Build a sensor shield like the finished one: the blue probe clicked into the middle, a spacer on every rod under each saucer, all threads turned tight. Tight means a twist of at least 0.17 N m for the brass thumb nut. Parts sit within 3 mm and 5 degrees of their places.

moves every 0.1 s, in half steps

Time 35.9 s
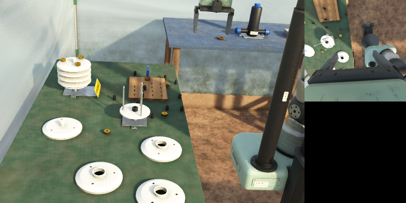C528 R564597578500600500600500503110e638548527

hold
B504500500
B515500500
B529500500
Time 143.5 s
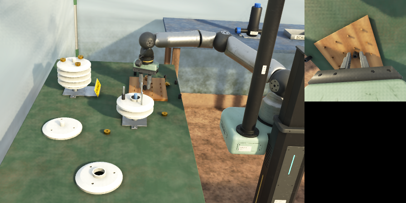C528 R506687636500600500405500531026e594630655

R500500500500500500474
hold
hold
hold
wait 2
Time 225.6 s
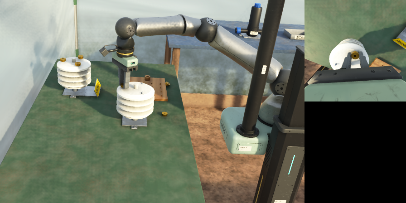C528 R484654571500600500451500587024e565604612

R500500500500618500500e504482491
R500500500500618500500
R500500500500618500500e506482490
R500500500500618500500
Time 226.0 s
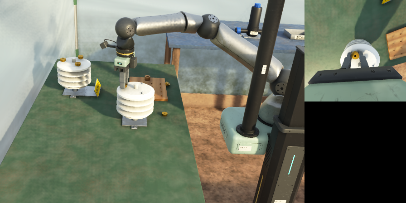C528 R484654571500600500527500596024e566600610

R500500500500618500500e506482490
R500500500500618500500
R500500500500618500500
R500500500500618500500e506482487
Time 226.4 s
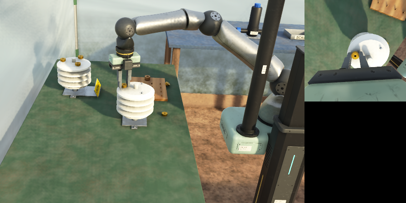C528 R484654571500600500596500528024e567595606

R500500500500618500500
R500500500500618500500e506484487
R500500500500618500500
R500500500500610500500
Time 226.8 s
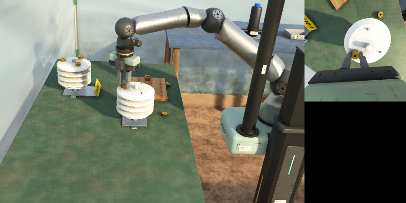C528 R484654571500600500582500443024e569592603

R500500500500568500500
hold
R500500500500504500500
hold
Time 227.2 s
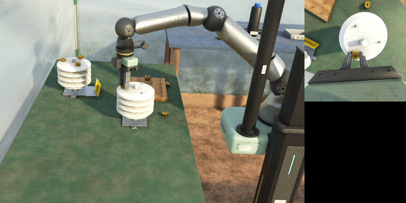C528 R484654571500600500561500421024e569590602

hold
R500500500500450500510e496512514
R500500500500400500500
R500500500500382500500e495520519
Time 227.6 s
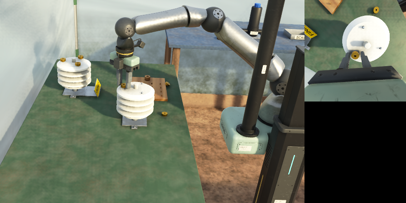C528 R484654571500600500586500448034e569592604

R500500500500382500500
R500502500500382500500e494522517
R499500498500382500500
R500500500500382500500e493522516
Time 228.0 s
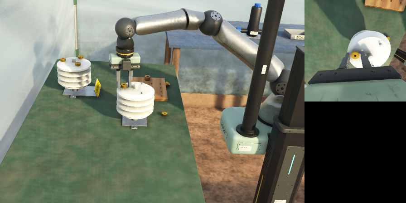C528 R484654571500600500597500524034e567596607

R500500500500382500500
R501502502500382500500
R500500500500382500500e493522511
R500500500500384500500
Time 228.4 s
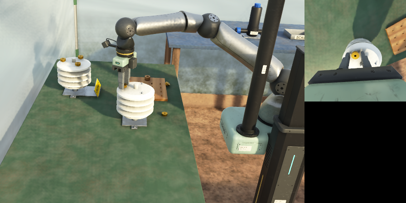C528 R484654571500600500531500595034e566601610

R500500500500384500500e492522509
R500500500500382500500
R500502500502382499500
R500500500501382502500e492518507
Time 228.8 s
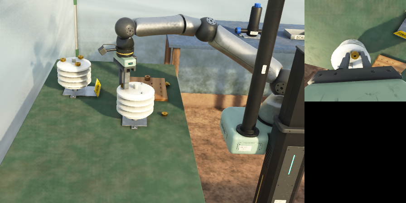C528 R484654571500600500446500584034e565604612

R500498500500382500500
R500502500500382500500e494520506
R501500497500382500500
R500500500500382500500e495516503
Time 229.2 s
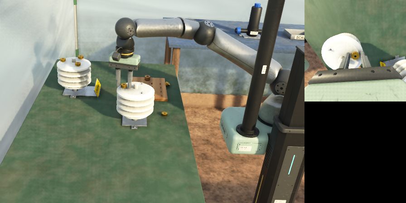C528 R485654571500600500400500510034e563608613

R500500500500382500500
R500500500500382500500e495516503
R500500500500382500500
R498502501501382502500e495514503
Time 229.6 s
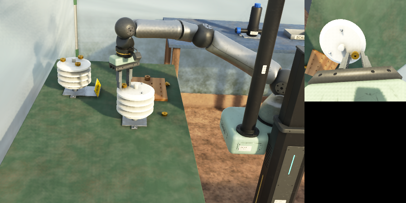C528 R484654571500600500430500428034e562612613

R500500500501390502500
R500500500500432500500
hold
R500500500500496500500
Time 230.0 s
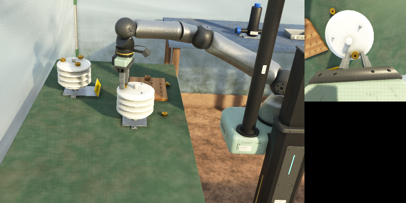C528 R484654571500600500475500403034e562613614

R500500500
hold
R500500500500510500466
R500500500500550500500e500500500
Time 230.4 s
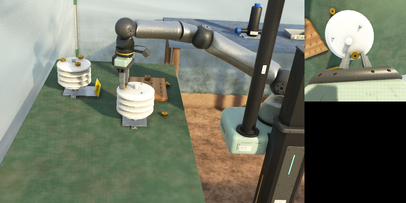C528 R484654571500600500473500404034e562613614

R500500500500594500500
R500500500500614500500e503490498
R500500500500618500500
R500500500500618500500e503488498
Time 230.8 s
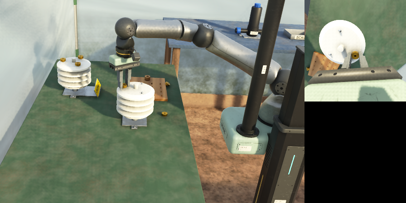C528 R484654571500600500413500451022e563610613

R500500500500618500500
R500500500500618500500e505486497
R500500500500618500500
R500500500500618500500e505486497
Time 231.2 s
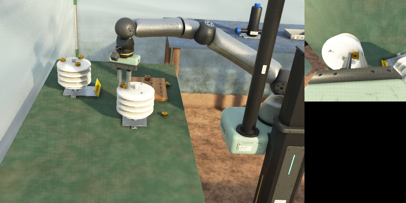C528 R484654571500600500407500537022e564607612

R500500500500618500500
R500500500500618500500e506484494
R500500500500618500500
R500500500500618500500e505482493
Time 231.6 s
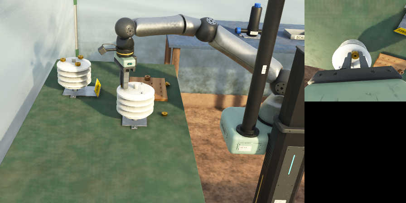C528 R484654571500600500471500596022e565603611

R500500500500618500500
R500500500500618500500e507482492
R500500500500618500500
R500500500500618500500e506482490
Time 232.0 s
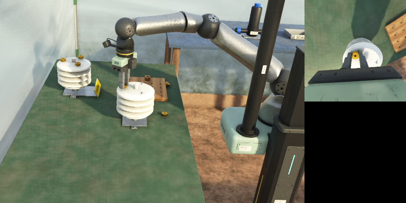C528 R484654571500600500547500588022e566599609

R500500500500618500500
R500500500500618500500e505482488
R500500500500618500500
R500500500500618500500e505482485
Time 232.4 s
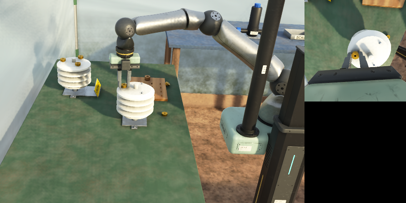C528 R484654571500600500600500507022e568595606

R500500500500618500500
R500500500500618500500e504482484
R500500500500610500500
R500500500500568500500
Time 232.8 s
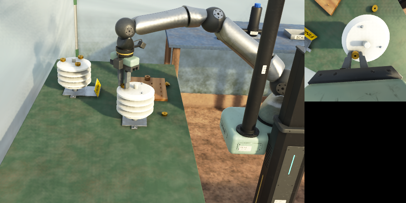C528 R484654571500600500569500428022e569591603

R500500500500524500500
hold
hold
R500500500500450500512
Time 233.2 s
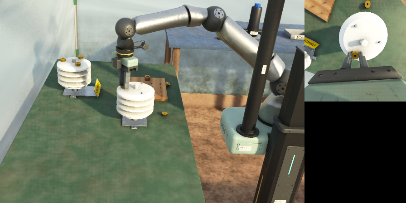C528 R484654571500600500561500421022e569590602

R500500500500400500500e492520518
R500500500500384500500
R498500501500384500500
R500500500502382499500e493522516
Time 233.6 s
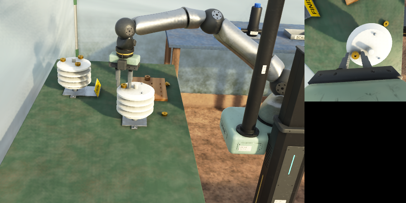C528 R484654571500600500598500479034e568594606

R500500500500382500500
R501502502500382500500
R502500499500382500500e494522513
R499500498500382500500
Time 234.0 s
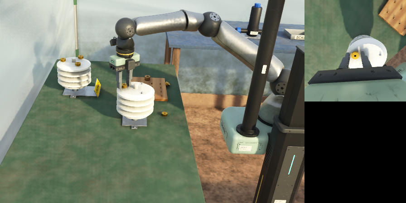C528 R485654571500600500577500564034e566599609

R498500501500382500500e493522511
R500500500500382500500
R500502500500382500500e493520508
R500500500500382500500
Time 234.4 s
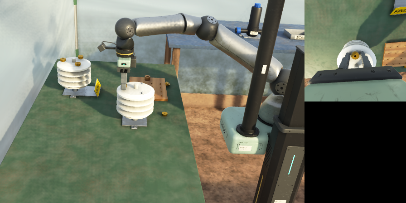C528 R484654571500600500487500599034e565603611

R500500500500382500500e494520506
R500500500500382500500
R500500500501382502500e492518507
R502500499501382502500
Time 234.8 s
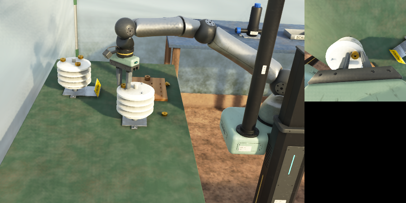C528 R484654571500600500421500561034e564607613

R500500500500382500500e493516504
R500500500502382499500
R500502500500384500500e495516503
R502500499500382500500
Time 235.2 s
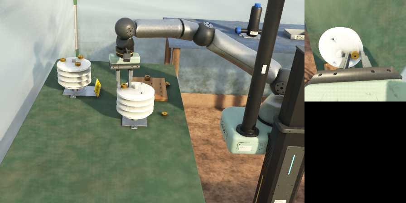C528 R484654571500600500406500466034e563610613

R500502500500382500500e495516503
R499500498500382500500
R500500500500390500500e497514502
R500500500500432500500
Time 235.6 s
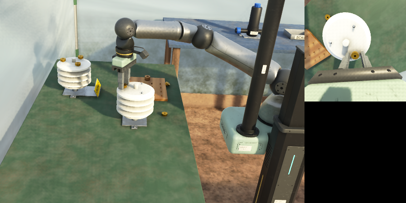C528 R484654571500600500457500410034e562613614

R500500500500476500500
hold
hold
R498500501500550500466
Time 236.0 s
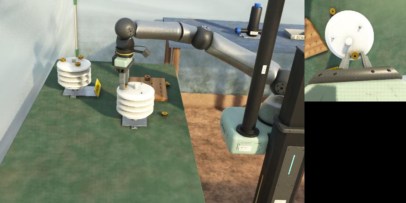C528 R484654571500600500476500403034e562614614

R500500500500600500500e504490500
R500500500500618500500
R500500500500618500500e504488500
R500500500500618500500
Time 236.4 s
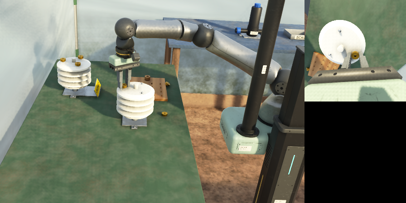C528 R484654571500600500419500442024e563611613

R500500500500618500500e503488498
R499500498500618500500
R499500498500618500500e507486496
R499500498500618500500
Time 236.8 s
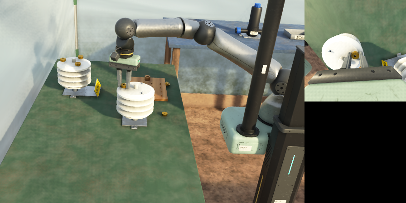C528 R484654571500600500407500538024e564608613

R499500498500618500500e504486495
R499500498500618500500
R499500498500618500500e505484493
R499500498500618500500
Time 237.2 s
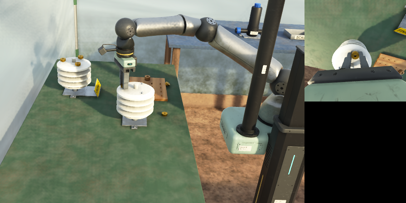C528 R485654571500600500461500592024e565604611

R499500498500618500500e505482493
R500500500500618500500
R500500500500618500500e506482490
R500500500500618500500
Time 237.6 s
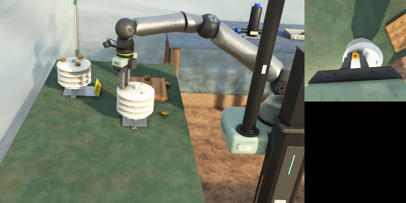C528 R484654571500600500548500588024e566600610

R500500500500616500500e505482488
R500500500500618500500
R500500500500618500500e505480485
R500500500500618500500
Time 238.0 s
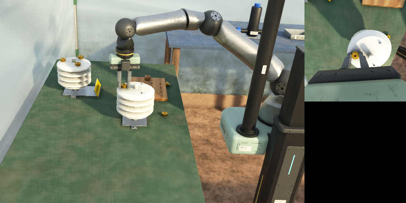C528 R484655571500600500600500507024e568595607

R500500500500618500500e505482485
R500500500500618500500
R500500500500610500500
R500500500500568500500e502492492
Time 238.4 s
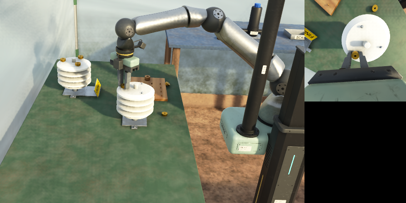C528 R484655571500600500569500428024e569591603

R500500500500524500500
hold
hold
R500500500500450500510
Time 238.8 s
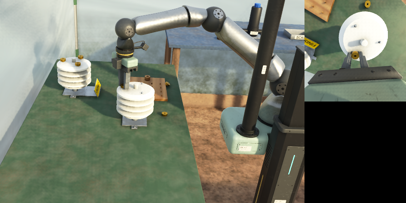C528 R484655571500600500561500421024e569591603

R500500500500400500500
R500500500500384500500e492520518
R500500500500382500500
R500500500500382500500e491522517
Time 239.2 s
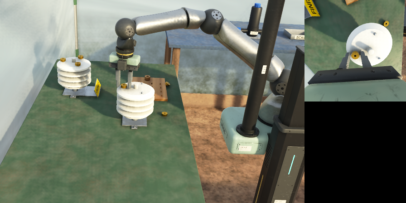C528 R484655571500600500600500491034e568594606

R500500500500382500500
R500500500500382500500e492522514
R500500500500382500500
R500500500500382500500e493522511
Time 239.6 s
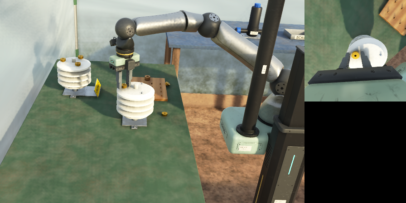C528 R484654571500600500570500572034e566599609

R500500500500382500500
R500500500500382500500e493520508
R500500500500382500500
R500502500501382502500e492518507
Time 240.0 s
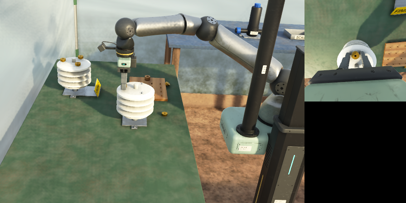C528 R484654571500600499487501599034e565603611

R500502500501384502500
R500500500500382500500e494518506
R500498500502382499500
R500500500502382499500e495516503
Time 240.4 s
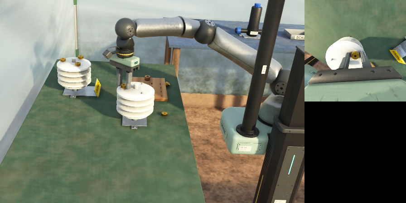C528 R484654571500600500421500561034e564607612

R501500497500382500500
R500502500500382500500e494520506
R500500500500382500500
R500500500500384500500e495516503
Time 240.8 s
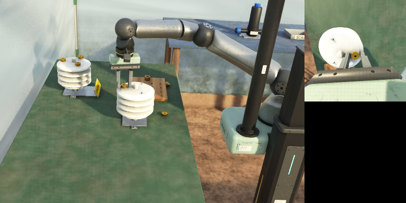C528 R484655571500600500406500466034e563611613

R500500500500382500500
R500502500500382500500e498514504
R500500500500390500500
R500500500500432500500
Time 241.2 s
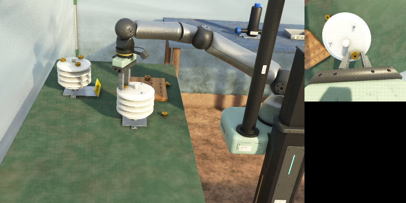C528 R485655571500600500457500410034e562613614

R500498500500476500500
hold
hold
R500500500500550500466e501502502
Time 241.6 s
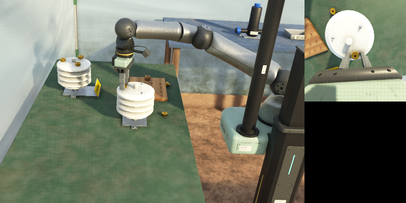C528 R485654571500600500476500403034e562613614

R500500500500600500500
R499502498500618500500e503490498
R500500500500618500500
R500500500500618500500e504488500
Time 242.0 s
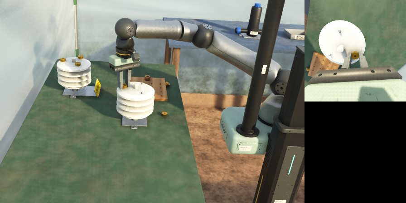C528 R484654571500600500419500442022e563611613

R500500500500618500500
R500500500500618500500e505486497
R500500500500618500500
R500502500500618500500e504486495
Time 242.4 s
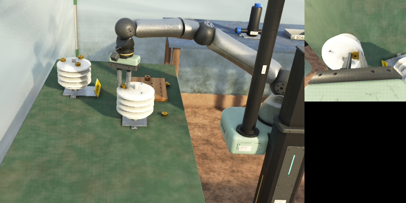C528 R484654571500600500407500538022e564608613

R500502500500618500500
R500500500500618500500e504484495
R500500500500618500500
R500500500500618500500e503484494
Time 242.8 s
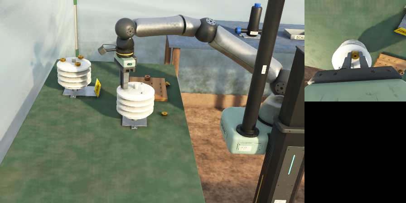C528 R484654571500600500472500596022e565604612

R500500500500618500500
R500500500500618500500
R502500499500618500500e505484493
R502500499500618500500
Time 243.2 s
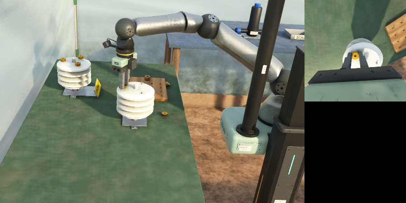C528 R484655571500600500548500588022e566600610

R502500499500618500500
R501500497500618500500e505482488
R499500498500616500500
R499500498500618500500
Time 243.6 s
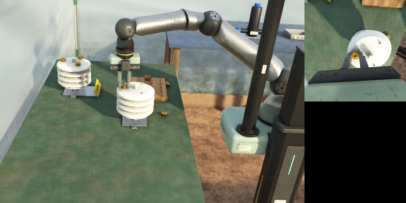C528 R484655571500600500598500518022e567596607

R499500498500618500500e504484484
R499502498498618501500
R499500498498610501500
R499500498500568500500
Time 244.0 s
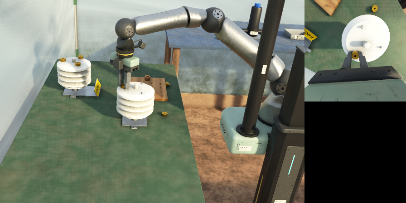C528 R484655571500600500576500435022e569591603

R499500498500524500500
hold
hold
R499500498500454500512e495512512
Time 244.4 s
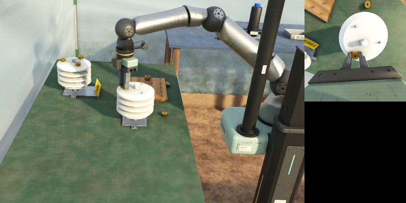C528 R485655571500600500561500421022e569591602

R499500498500408500500
R500502500500392500500
R500500500500392500500e494522517
R501500502500394500500
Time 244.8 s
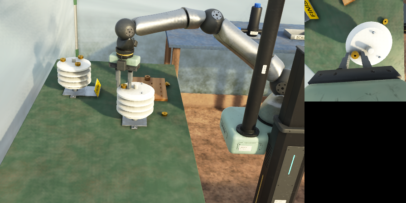C528 R484655570500600500599500484034e568595606

R499500503500402500500
R500500500500438500500
R500502500500478500500
R500500500
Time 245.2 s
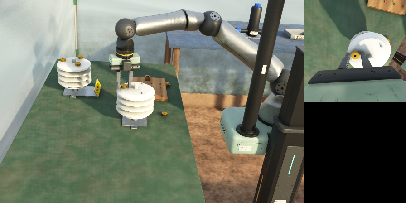C528 R484655571500600500595500531034e567597608

hold
hold
hold
R500500500500500500491
hold
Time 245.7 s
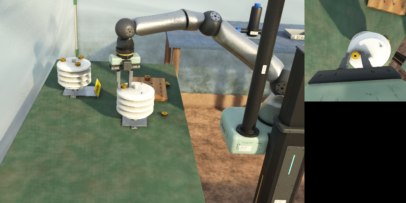C528 R484655571500600500595500531034e567596607

R500500500500500500491
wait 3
R500500500500500500491
hold
hold
R500500500500544500500e499498498
